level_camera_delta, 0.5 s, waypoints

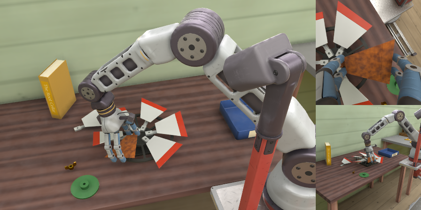R -140 765 729, 29 95 -9, -32 1 -95, 110, tips 19 -63 147, 18 63 147, -18 63 147, -18 -63 148. Base. Camera 884, -2 63 78, 100 4 0

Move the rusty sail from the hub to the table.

R545462541502533507485t500503501i500496501m500495501r500506501 B500500500
